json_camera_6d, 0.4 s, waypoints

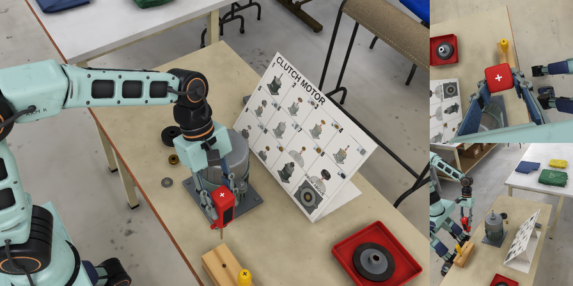R 14 130 945, 25 83 51, -80 47 -37, 41. Base. Camera 1130, 0 -62 -79
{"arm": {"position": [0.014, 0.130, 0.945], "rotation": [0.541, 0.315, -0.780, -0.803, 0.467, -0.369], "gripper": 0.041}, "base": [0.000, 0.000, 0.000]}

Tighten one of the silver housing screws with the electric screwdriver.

{"arm": {"position": [-0.001, -0.019, 0.939], "rotation": [0.675, 0.220, -0.705, -0.671, 0.581, -0.461], "gripper": 0.028}, "base": [0.000, 0.000, 0.000]}
